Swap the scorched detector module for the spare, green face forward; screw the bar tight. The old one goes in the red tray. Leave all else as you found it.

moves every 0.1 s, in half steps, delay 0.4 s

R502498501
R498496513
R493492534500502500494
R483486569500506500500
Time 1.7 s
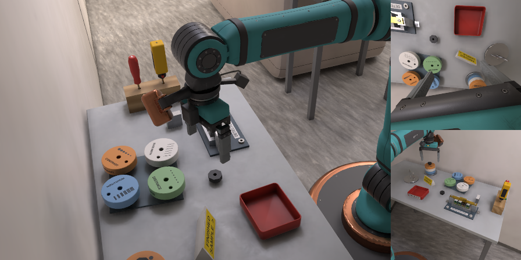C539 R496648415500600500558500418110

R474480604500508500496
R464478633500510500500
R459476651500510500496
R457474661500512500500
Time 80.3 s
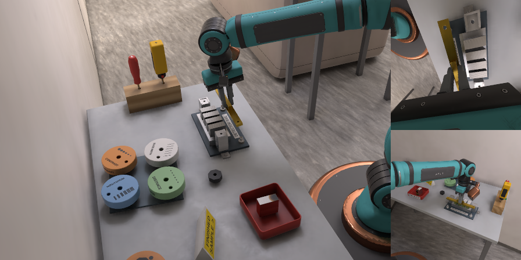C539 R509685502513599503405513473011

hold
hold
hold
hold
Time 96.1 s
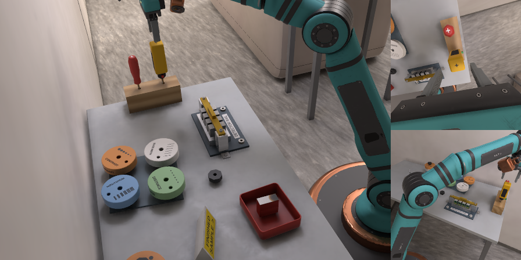C539 R457645549500600500473500596066

R501538502
R501562502
R504576501
R504584501
R504586501
R504576501
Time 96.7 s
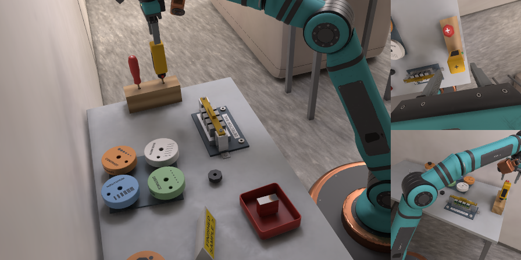C539 R457649549500600500473500596066

R504560499
R504536499
hold
R502504499
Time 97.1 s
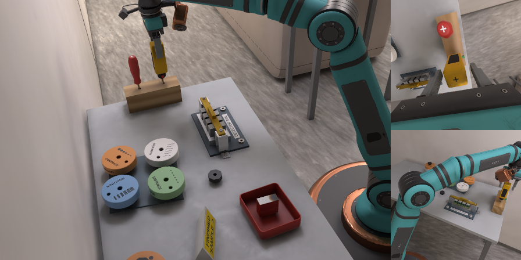C539 R457662549500600500473500596066

hold
R502498499502500501465
hold
hold
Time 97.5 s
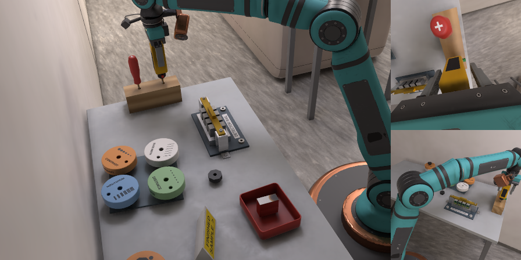C539 R457668549500600500473500596066

hold
hold
hold
R502472501
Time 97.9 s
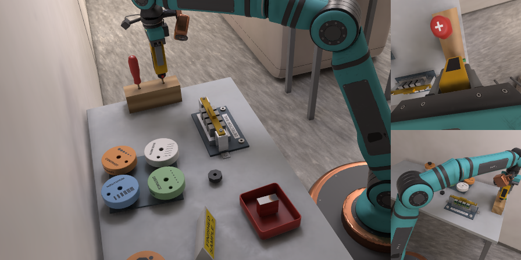C539 R457669549500600500473500596042

R502444501
R502404501
R506380500501498502500
R523378500501490502500
R548394501499478502500
